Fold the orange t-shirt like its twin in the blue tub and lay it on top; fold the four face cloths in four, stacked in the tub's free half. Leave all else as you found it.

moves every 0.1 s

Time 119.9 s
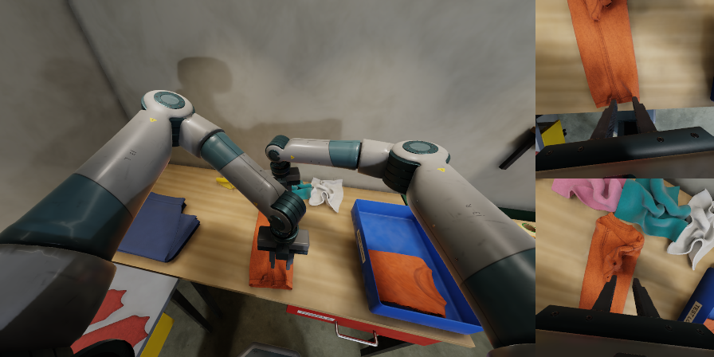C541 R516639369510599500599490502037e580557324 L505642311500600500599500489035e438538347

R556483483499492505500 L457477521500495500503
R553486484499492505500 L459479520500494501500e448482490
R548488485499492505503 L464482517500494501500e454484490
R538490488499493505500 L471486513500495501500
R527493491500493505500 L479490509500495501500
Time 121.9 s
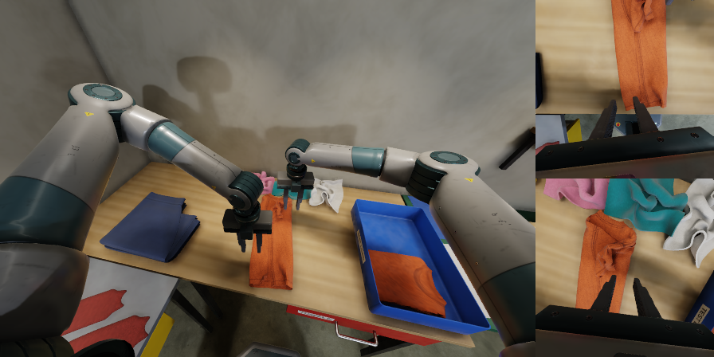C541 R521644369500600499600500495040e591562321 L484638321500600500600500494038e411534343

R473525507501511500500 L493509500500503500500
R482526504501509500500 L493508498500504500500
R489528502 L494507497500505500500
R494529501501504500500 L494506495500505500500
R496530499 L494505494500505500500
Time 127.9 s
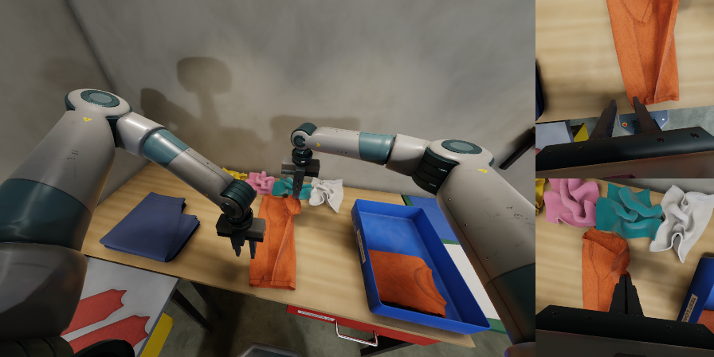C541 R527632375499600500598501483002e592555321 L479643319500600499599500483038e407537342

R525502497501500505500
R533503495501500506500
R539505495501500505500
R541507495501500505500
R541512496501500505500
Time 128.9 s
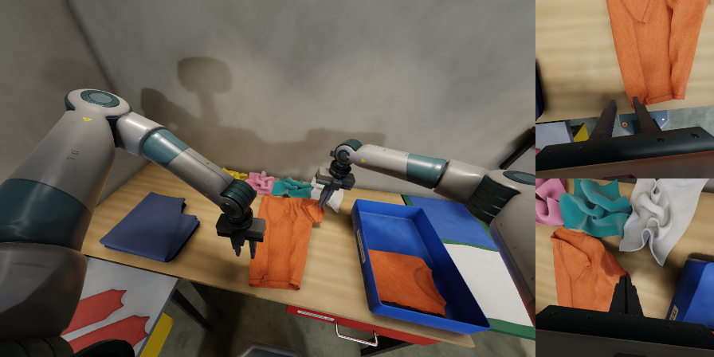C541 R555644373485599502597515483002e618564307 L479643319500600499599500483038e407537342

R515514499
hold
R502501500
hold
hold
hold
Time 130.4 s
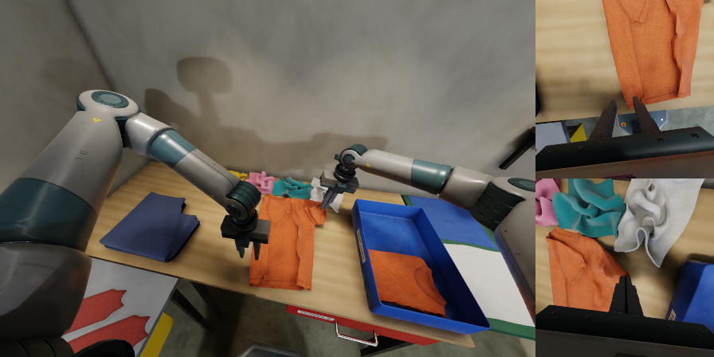C541 R558647373483598503597517483002e621567304 L484644318500600499599500483038e411538343

L549508486
L558509483e568511512
L565510481
L568510480
L568510480
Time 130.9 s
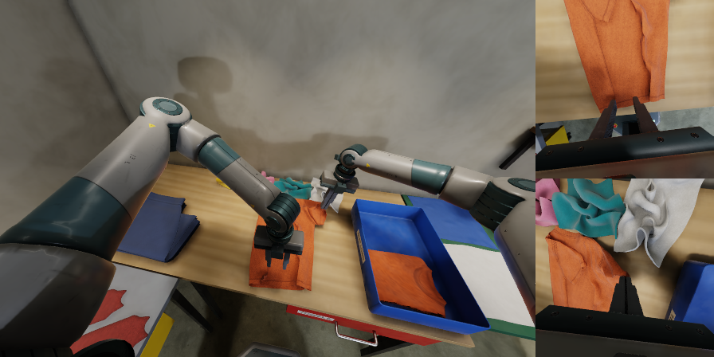C541 R557647373483598503597518483002e620567304 L507648312499600499599501483038e437543347

R499498499 L566510480
L560509482
L553508484e554512492
L541506488e542508492
L529503491e528506494
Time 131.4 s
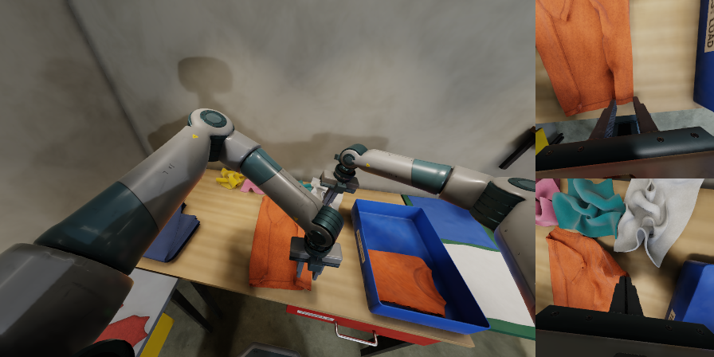C541 R557647373483598503597518483002e620567304 L529651306499600499599501483038e462548345

L516501494
L507500497
hold
hold
hold
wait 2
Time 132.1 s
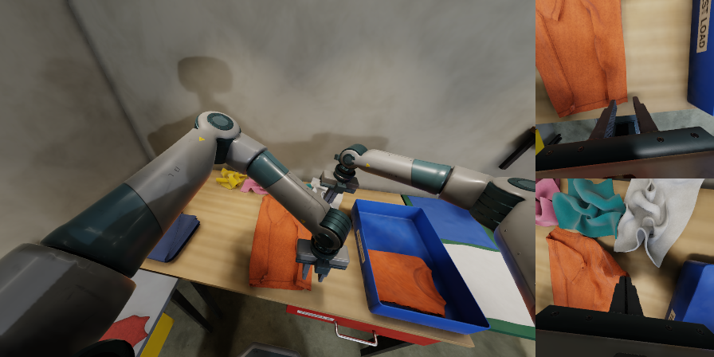C541 R557647373483598503597518483002e620567304 L532652305500600499599500483038e466549344

L498499499
hold
hold
L498499500
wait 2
L499507499
L501515499501500500495
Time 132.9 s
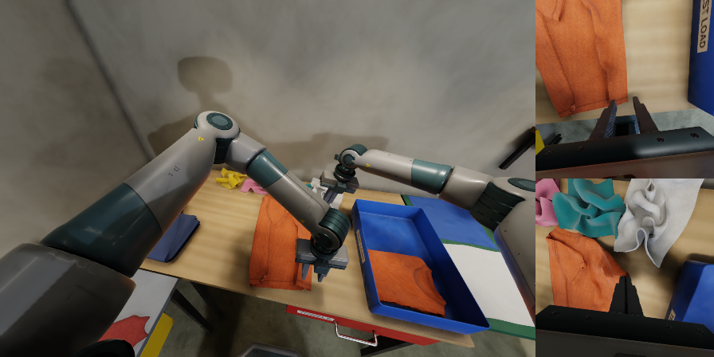C541 R557647373483598503597518483002e620567304 L532652305500600499599500483038e465550344

L502527499
R499499499 L503534500501500500497
L503535500500500500500
L502529499
L501519499
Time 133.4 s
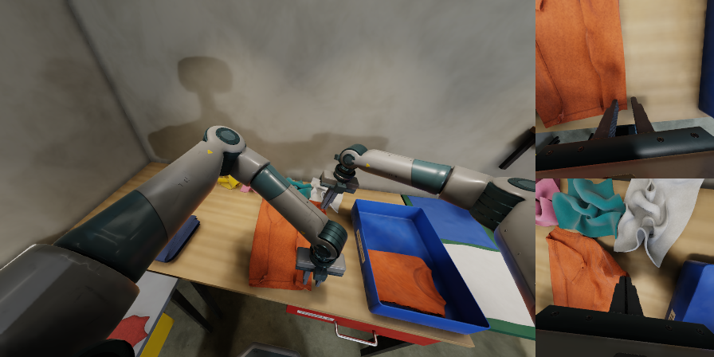C541 R557647373483598503597518483002e620567304 L533664305500600500599500483030e468559343

hold
hold
hold
hold
L498500500500500500490
L497500500500500499480
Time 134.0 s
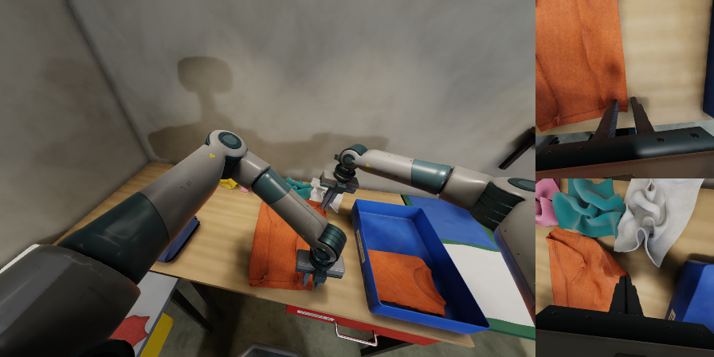C541 R557647373483598503597518483002e620567304 L533666305499600500599501483020e469561343

L496500500
L495501500500500499495
L494501500500500500495
L494501500
hold
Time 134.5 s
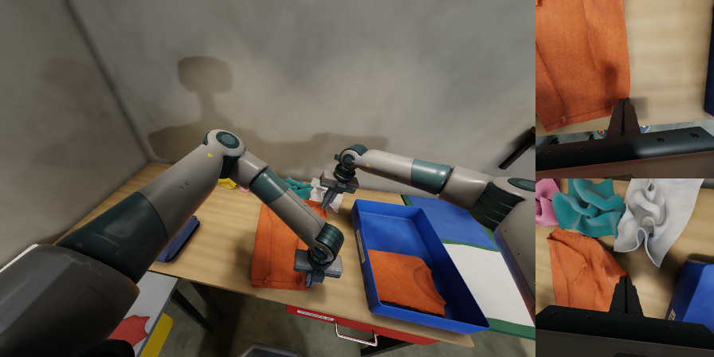C541 R557647373483598503597518483002e620567305 L532666305500600500599500483003e467561344

hold
hold
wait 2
R501502498 L501495499
R503505496 L504489497
R506509494 L509484495
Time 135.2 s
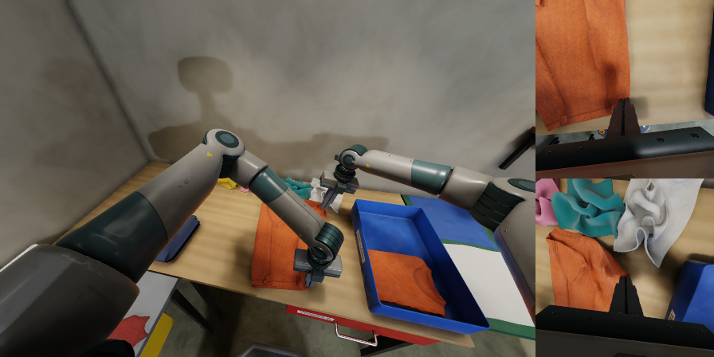C541 R558648373483598503597518483002e621567304 L532665305500600500599500483003e467560344

R508511493 L512482493
R510512493 L514488492
R510513493 L514494493
R511513494 L514501493
R511513494 L514503494
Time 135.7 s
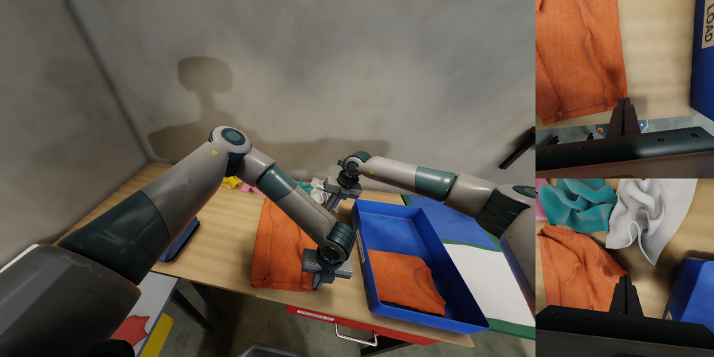C541 R561653371483598503597518483002e623570302 L538661303500600500599500483003e472558342

R509511495 L511504494
R507508496 L509504495
hold
L502501498
hold
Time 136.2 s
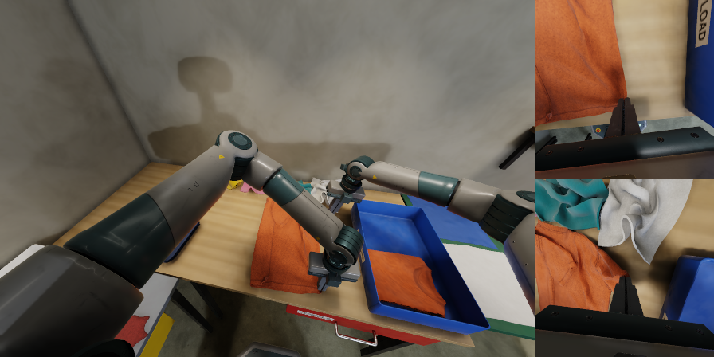C541 R564657369483598503597518483002e625572300 L541663301500600500599500483003e475560341

R499499499
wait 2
R497494499500500497500 L497496499500500497500
R493488500499500494500 L495491500499500495500e484495506
R487479501499500491500 L491485501499500492500e475489509
R481474502498500490500 L488481502499500492500e470489510
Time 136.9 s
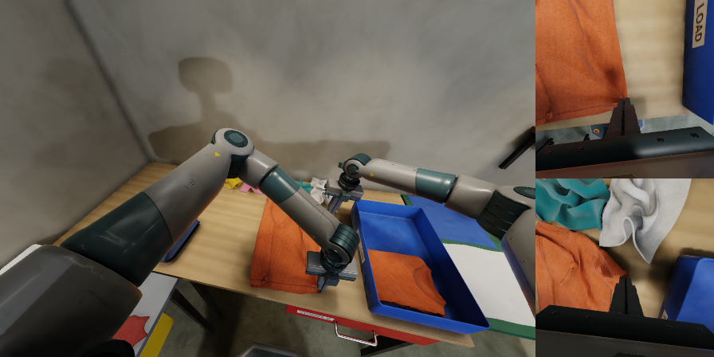C541 R563654370487599502598513483002e622569302 L540661301504600499598496483003e472558342

R476471503498500489500 L485479501499500491500e466489510
R474471503498500489500 L484480501498500492500
R473475503498500490500 L483483501498500491500
R473479504499500492500 L483486502498500491500
R471482504499500493500 L483488501498500491500
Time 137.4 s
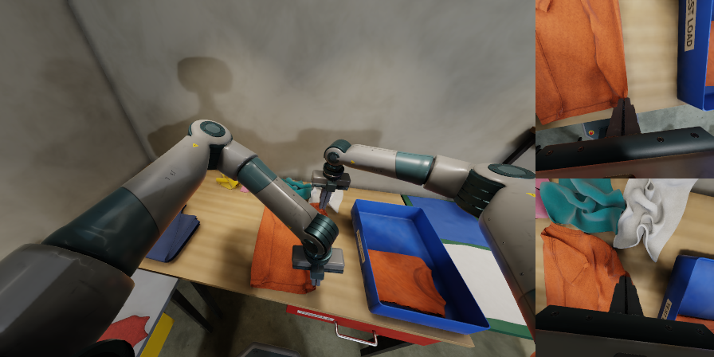C541 R554644371501600500599499483002e612562311 L535654302516599497597484483003e458555346

R470484504499500494500 L482490502499500491500
R468486505499500494500 L481491501499500491500
R466488505499500494500 L480492501499500491500
R466491505499500493500 L480494501498500491500
R467493504499500493500 L480495501498500491500
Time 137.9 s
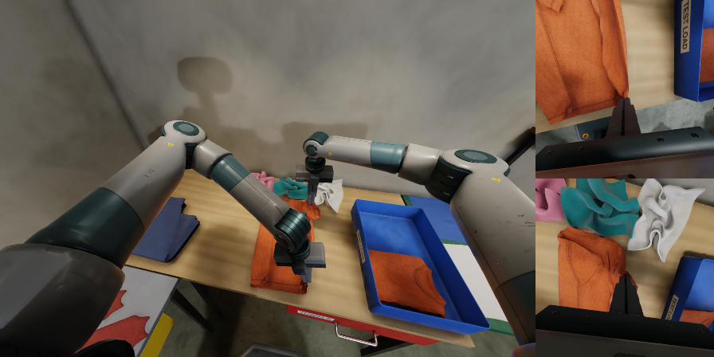C541 R542639373509600498598491483002e598559318 L528651303528596495594472483003e441556348

R468496504500500493500 L480498502498500491500
R469500504500500494500 L481499502498500490500
R469505504500500494500 L482502502498500490500
R469508504499500494500 L482504501499500490500
R469512504499500494500 L482506501499500491500
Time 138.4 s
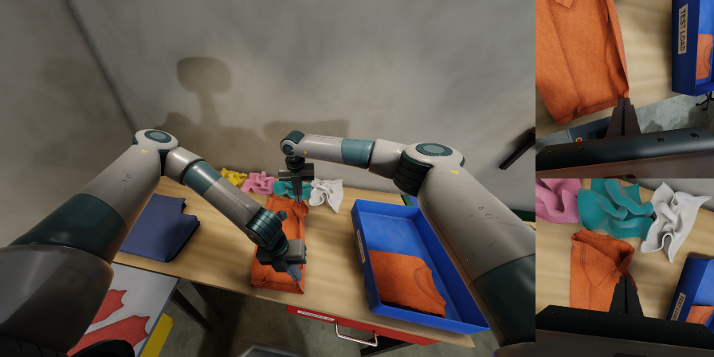C541 R529640376518598497597482483002e582559324 L520651304541591493590459484003e422562346

R470514504499500494500 L482508501499500491500e457515489
R472516503500500494500 L483509501498500491500
R474517503500500494500 L484510501498500491500
R475521503500500494500 L485511501498500491500
R475525503500499495500 L485513501499500491500
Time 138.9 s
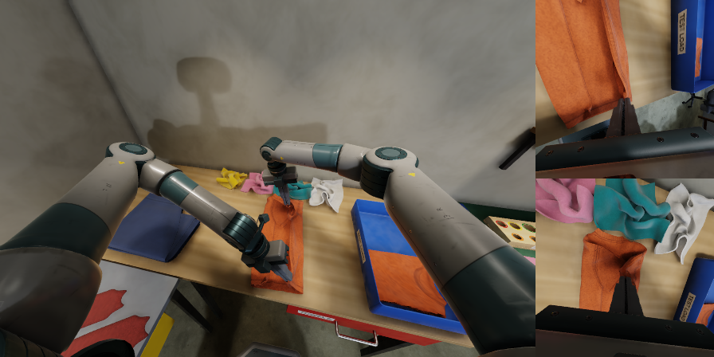C541 R518646378526596495595473483002e564563326 L514654305552585491584448486003e406568342

R476529503500499495500 L485516500499500491500
R478531502500500496500 L486518500499500492500
R483528502500500496500 L489516500499500492500
R488522501500500496500 L493512500499500492500
R493513500 L496507500
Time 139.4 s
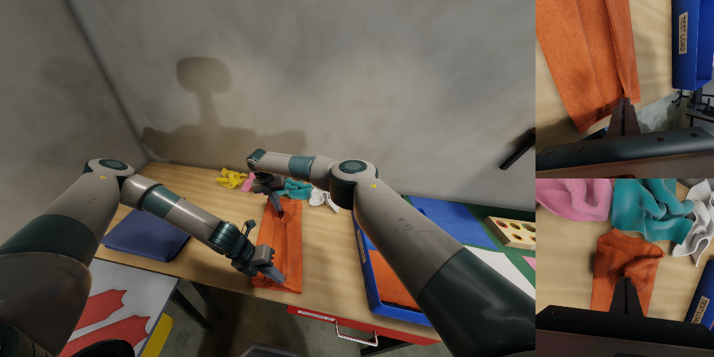C541 R510658379532595494593467484002e547571325 L509661306561578489577438486002e393576335

hold
hold
hold
hold
hold
